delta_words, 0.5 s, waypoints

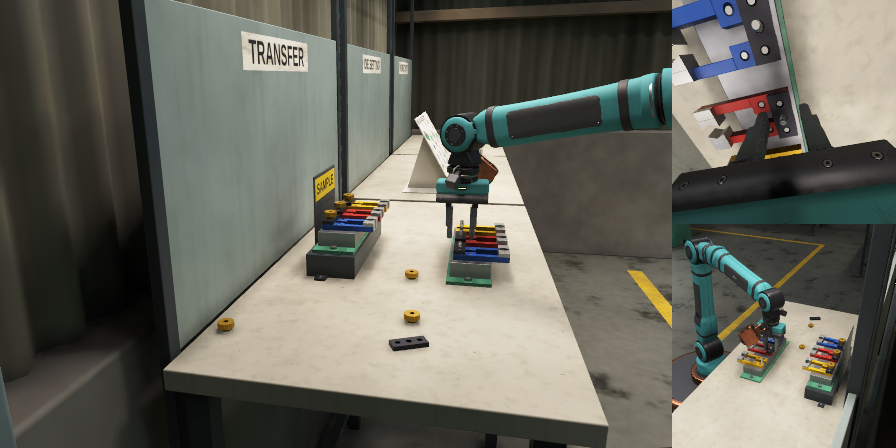R 276 342 1165, 0 100 0, -97 0 24, 38. Base. Camera 406, 0 26 97, 100 2 0

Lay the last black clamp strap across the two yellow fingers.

R left 7 up 53 near 15 ccw 4 B500500500
